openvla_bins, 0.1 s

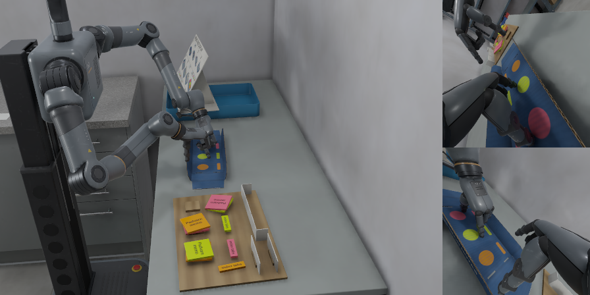R -77 16 1690, 24 79 56, 87 -44 24, 71, tips 17 -13 122, 29 105 124, 6 44 75, -13 40 67. L -50 4 1884, 33 81 48, -15 -45 88, 71, tips 17 12 121, 29 -108 123, 6 -44 75, -13 -40 67. Base. Camera 909, -3 -88 -47

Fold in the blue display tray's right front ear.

125 128 125 131 130 122 189 128 128 128 128 128 128 128 128 128 128 128 128 128 128 128 128 128 128 150 128 128 128 128 128 128 128 128 128 128 128 128 128 128 128
